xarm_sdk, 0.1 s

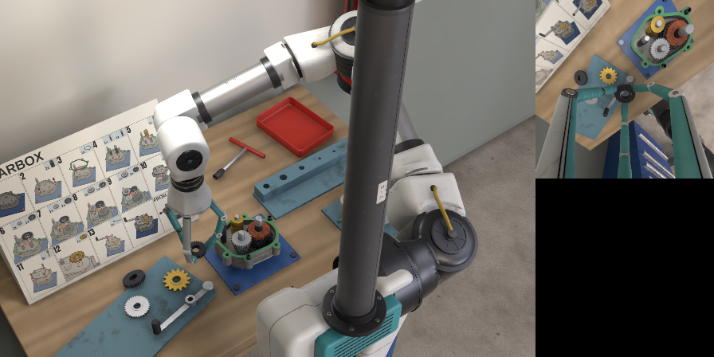R 424 31 147, 0 -1 -100, -94 -35 1, 34, tips 0 -24 199, 21 12 199, -19 11 199. Base. Camera -408 406 1342, 56 -37 -74, -54 -84 1
arm.set_servo_cartesian([423.7, 30.6, 147.1, 179.7, -0.4, -69.4])
arm.set_gripper_position(166)
arm.move_thumb(0.0, -23.7, 198.9)
arm.move_index(21.4, 12.0, 199.3)
arm.move_middle(-19.4, 11.0, 199.4)
base.move(0.0, 0.0, 0.0)

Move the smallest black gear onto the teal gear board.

arm.set_servo_cartesian([413.9, 112.1, 116.4, 180.0, 0.1, -69.4])
arm.set_gripper_position(94)
arm.move_thumb(0.0, -18.7, 197.5)
arm.move_index(14.3, 7.3, 197.3)
arm.move_middle(-13.2, 7.7, 197.5)
